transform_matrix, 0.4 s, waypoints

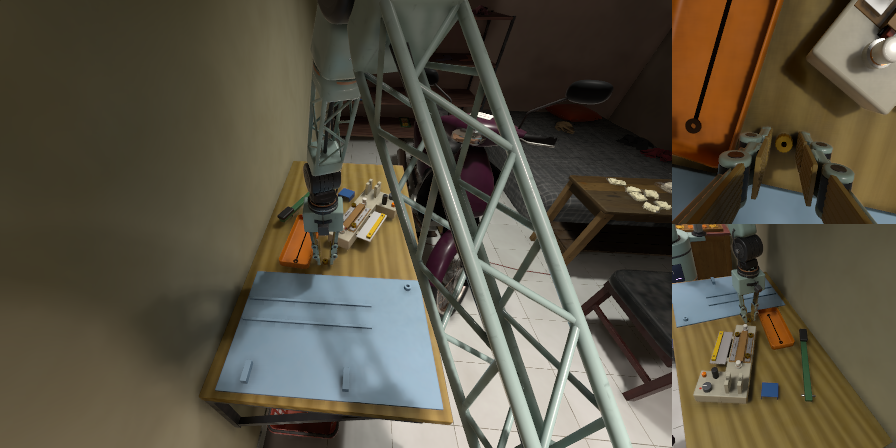R 678 308 30, 0 0 -100, 11 -99 0, 30. Camera 63 217 760, 73 6 -68, 9 -100 0
matrix: 0.994 0.109 -0.002 0.678 0.109 -0.994 0.001 0.308 -0.002 -0.001 -1.000 0.030; gripper: 0.030

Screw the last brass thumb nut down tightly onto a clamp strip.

matrix: 0.994 0.109 -0.003 0.678 0.109 -0.994 0.000 0.308 -0.003 -0.001 -1.000 0.029; gripper: 0.000
